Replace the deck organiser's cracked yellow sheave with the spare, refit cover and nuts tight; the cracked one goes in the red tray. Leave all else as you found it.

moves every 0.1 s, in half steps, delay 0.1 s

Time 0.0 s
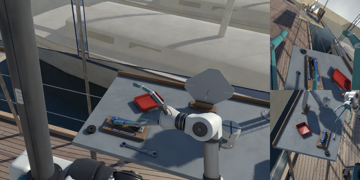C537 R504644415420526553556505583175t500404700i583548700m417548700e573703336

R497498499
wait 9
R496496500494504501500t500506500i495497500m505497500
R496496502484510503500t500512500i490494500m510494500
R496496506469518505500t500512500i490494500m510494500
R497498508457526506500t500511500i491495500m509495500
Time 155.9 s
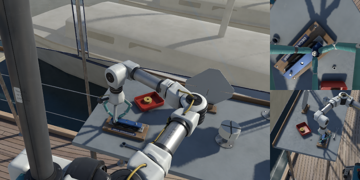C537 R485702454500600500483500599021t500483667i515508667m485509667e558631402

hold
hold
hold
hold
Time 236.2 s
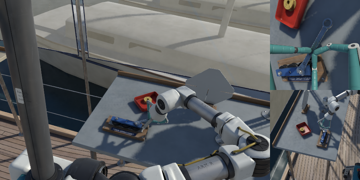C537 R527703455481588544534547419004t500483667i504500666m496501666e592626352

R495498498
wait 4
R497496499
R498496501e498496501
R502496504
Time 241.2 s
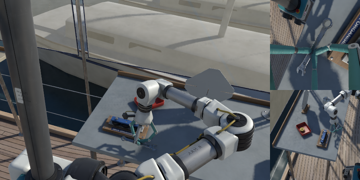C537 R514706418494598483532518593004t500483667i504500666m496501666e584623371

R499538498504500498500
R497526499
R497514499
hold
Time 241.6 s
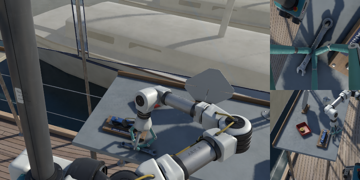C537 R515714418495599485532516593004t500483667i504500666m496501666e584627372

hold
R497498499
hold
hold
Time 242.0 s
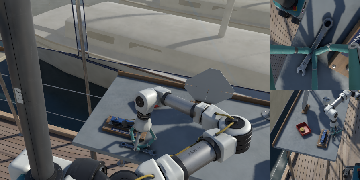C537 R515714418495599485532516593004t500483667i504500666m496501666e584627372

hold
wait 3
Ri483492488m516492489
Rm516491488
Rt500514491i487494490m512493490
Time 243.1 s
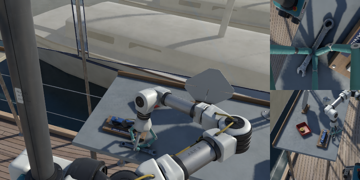C537 R514714418495599485532516593016t500484666i512506666m488506666e584627372

Ri507504502
Ri501501500m499501500
Ri498499500
Rm501500500
Rm501500500
Ri499500500m501500500
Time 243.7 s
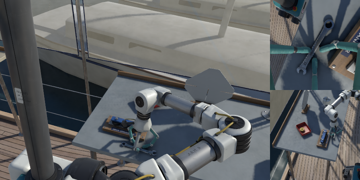C537 R514714418495599485532516593026t500481668i517509668m483509667e584627372

Ri499500500m501500500
Rm501500500
hold
R497494499t500497500i503502500m497502500
R497482499t500491500i508505500m492505500
R497464499502500499500t500489500i509506500m491506500
R497436499506500499500
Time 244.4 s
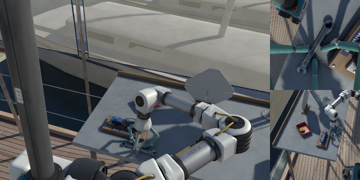C537 R514712418495599485532516593041t500473668i523513668m477514667e584626372

R497412499513500499500t500497500
R499398498526500495500m499500500
R497394499539500493500e518452443
R497396499548500489500e520450434
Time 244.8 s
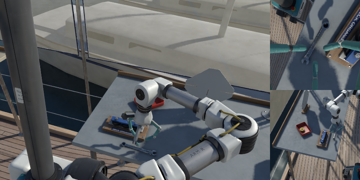C537 R515697419497600497532503595048t500469668i526515668m474515668e586620366

R497398499552500489500e517454431
R496402502552502489500
R496404502550502490500
R496406502550500490500
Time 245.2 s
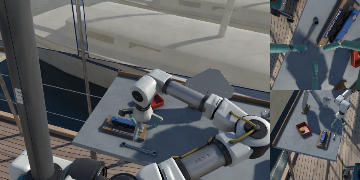C537 R515681421503596527532473591048t500469668i526515668m474515668e588612356

R497412499547500492500
R497428499539500493500
R498448501528500494500
R496470502518500496500
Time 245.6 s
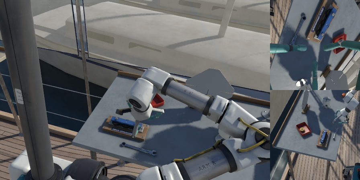C537 R515667423507587549531451582048t500469668i526515668m474515668e589609349

hold
R497494499
hold
hold
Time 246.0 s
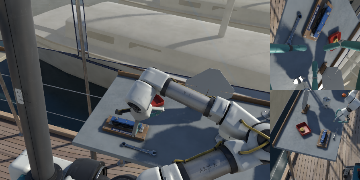C537 R515666423507585553530448580048t500469668i526515668m474515668e589609348

hold
hold
hold
hold
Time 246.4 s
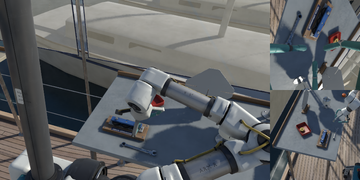C537 R515666423507585553530448580048t500469668i526515668m474515668e589609348

hold
hold
hold
hold
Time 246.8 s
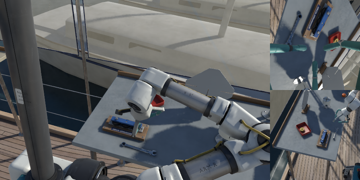C537 R515666423507585553530448580048t500469668i526515668m474515668e589609348

done
